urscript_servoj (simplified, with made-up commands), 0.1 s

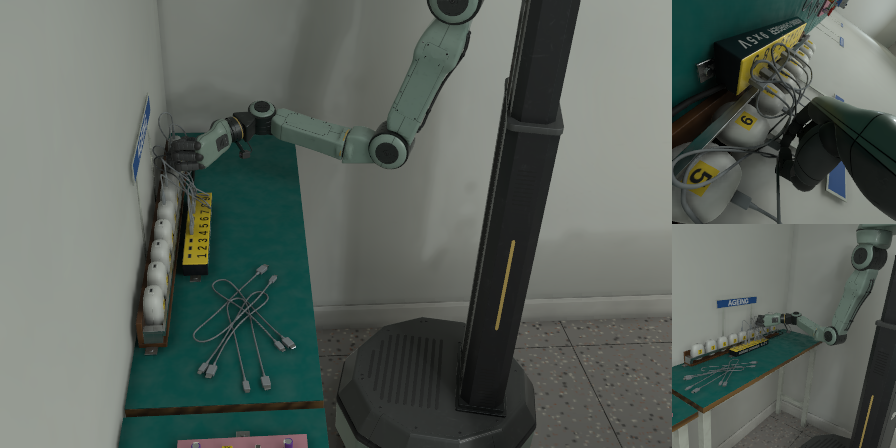R joints 9 11 87 76 -56 -162, 737 86 137, 98 14 -13, -15 99 -2, 0, tips 21 47 129, 26 63 132, 8 54 75, -13 52 67. Torso joints 655. Base. Camera 91 1732 1114, 11 -82 -56, -99 -16 4
servoj([0.1486, 0.1912, 1.5190, 1.3337, -0.9737, -2.8338])
rq_move(255)
set_thumb([0.021, 0.047, 0.129])
set_index([0.026, 0.063, 0.132])
set_middle([0.008, 0.054, 0.075])
set_ring([-0.013, 0.052, 0.067])
set_torso([0.655])
set_base([0.000, 0.000, 0.0000])

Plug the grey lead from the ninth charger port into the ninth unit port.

servoj([0.1469, 0.1923, 1.5257, 1.3253, -0.9743, -2.8231])
set_thumb([0.023, 0.056, 0.124])
set_index([0.027, 0.054, 0.126])
set_middle([0.008, 0.053, 0.076])
set_base([0.000, 0.000, 0.0001])
